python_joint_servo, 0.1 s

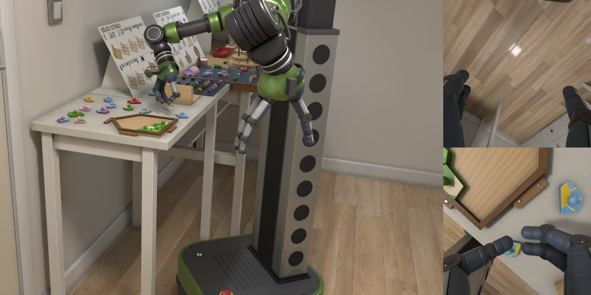R joints 19 -20 92 34 -99 51, 273 -213 49, 0 5 -100, 30 -95 -5, 9, tips 0 -13 129, 12 13 131, -12 13 130. L joints 56 34 60 -36 -114 -65, 341 703 241, 0 0 -100, -100 0 0, 126, tips 0 75 145, 12 -74 147, -12 -74 147. Torso joints 830. Base. Camera 831 1563 589, -38 -86 -35, -92 38 6
right.servo_j([0.324, -0.342, 1.613, 0.597, -1.730, 0.891])
right.gripper.move(0.009)
right.move_thumb(0.000, -0.013, 0.129)
right.move_index(0.012, 0.013, 0.131)
right.move_middle(-0.012, 0.013, 0.130)
left.servo_j([0.969, 0.589, 1.046, -0.621, -1.997, -1.127])
left.gripper.move(0.126)
left.move_thumb(0.000, 0.075, 0.145)
left.move_index(0.012, -0.074, 0.147)
left.move_middle(-0.012, -0.074, 0.147)
torso.move(0.830)
base.move(0.000, 0.000, 0.000)

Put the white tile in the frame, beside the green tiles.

right.servo_j([0.543, -0.298, 1.561, 0.361, -1.922, 0.511])
right.move_middle(-0.012, 0.012, 0.130)
left.servo_j([0.969, 0.589, 1.047, -0.621, -1.998, -1.127])
